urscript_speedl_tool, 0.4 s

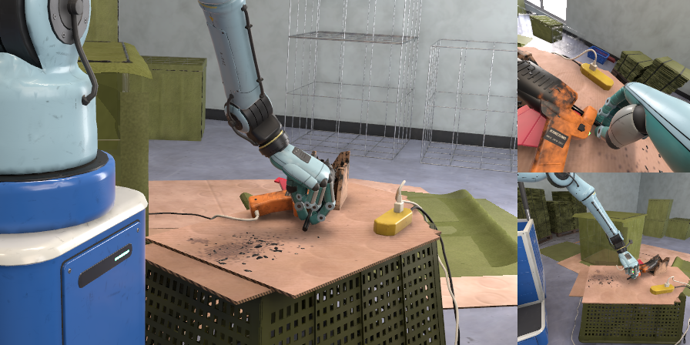R 123 465 1547, 5 98 20, 97 0 -26, 4, tips 18 45 147, 28 67 149, 7 67 149, -12 51 67, -26 49 60. Camera 869, 1 24 97, 100 -4 0

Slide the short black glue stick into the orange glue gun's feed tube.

speedl(in_tool([0.000, 0.000, 0.003, 0.00, 0.01, 0.00]), a=5)
rq_move(255)
set_thumb([0.000, 0.000, 0.000])
set_index([0.000, 0.000, 0.000])
set_middle([0.000, 0.000, 0.000])
set_ring([0.000, 0.000, 0.000])
set_little([0.000, 0.000, 0.000])
